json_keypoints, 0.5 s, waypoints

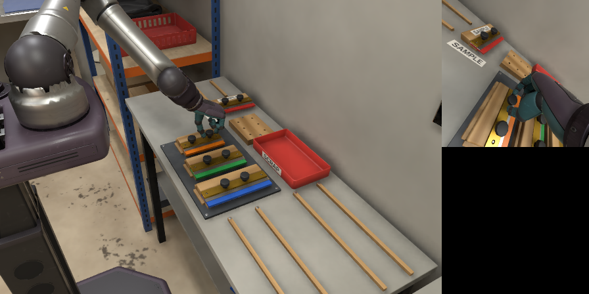R 467 102 904, 0 0 -100, 100 0 0, 18, tips 15 24 124, 17 67 125, 7 45 69, -10 42 62, -21 41 56. Base. Camera 76 -731 1552, 36 71 -61, 89 -46 0
{"arm": {"points": [466.6, 102.1, 1024.3, 448.2, 101.9, 904.2, 485.9, 102.0, 904.4], "thumb": [14.8, 23.5, 124.3], "index": [16.6, 67.3, 124.7], "middle": [6.9, 45.2, 69.3], "ring": [-10.0, 41.8, 62.3], "little": [-21.2, 40.9, 55.7]}, "base": [0.0, 0.0, 0.000]}

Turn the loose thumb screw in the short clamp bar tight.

{"arm": {"points": [466.6, 101.6, 1024.4, 457.0, 101.4, 904.4, 477.0, 101.4, 904.4], "thumb": [4.6, 38.3, 123.5], "index": [26.7, 53.0, 123.4], "middle": [6.9, 45.1, 68.9], "ring": [-10.0, 41.8, 61.9], "little": [-21.3, 40.9, 55.3]}}
